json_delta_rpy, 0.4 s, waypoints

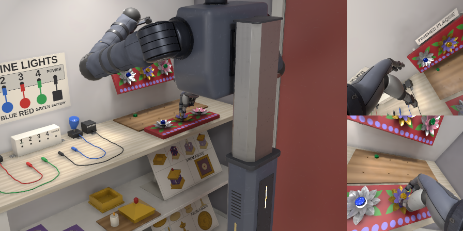R 446 -230 59, 13 22 -97, 86 -51 0, 7, tips 15 32 124, 16 63 125, 7 45 63, -10 43 56, -22 42 50. L 590 -17 314, 0 0 -100, -100 0 0, 96, tips 15 12 123, 21 -106 124, 4 -106 125, -13 -107 122, -28 -104 102. Base. Camera -789 971 683, 69 -64 -35, -69 -73 -2

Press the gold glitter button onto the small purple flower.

{"right": {"position": {"x": 0.2, "y": -0.2, "z": -3.8}, "grip": 0.00, "thumb": {"thumb_x": 0.8, "thumb_y": 11.3, "thumb_z": -3.1}, "index": {"index_x": 1.5, "index_y": -10.5, "index_z": -3.1}, "middle": {"middle_x": 0.0, "middle_y": 0.1, "middle_z": 0.0}, "ring": {"ring_x": -0.1, "ring_y": 0.2, "ring_z": -0.1}, "little": {"little_x": 0.4, "little_y": 0.0, "little_z": -0.1}}, "left": {"position": {"x": 0.0, "y": -0.1, "z": 0.0}}}
